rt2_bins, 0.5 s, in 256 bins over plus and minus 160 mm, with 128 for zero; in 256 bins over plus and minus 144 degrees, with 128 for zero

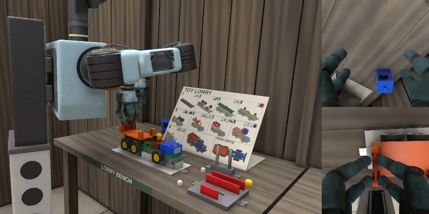R 275 109 126, 1 -2 -100, 28 -96 2, 8, tips 19 -13 131, 19 11 131, -19 12 131, -19 -12 131. L 433 332 160, 0 0 -100, 58 81 0, 87, tips 18 52 131, 19 -52 131, -19 -51 131, -19 52 132. Base. Camera -141 -899 389, 49 85 -18, 87 -49 4

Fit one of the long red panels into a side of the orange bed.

0 128 127 132 128 128 128 225 128 128 128 128 129 128 128 129 128 128 127 128 128 128 128 128 128 128 56 128 128 128 128 128 128 128 128 128 128 128 128 128 128 128
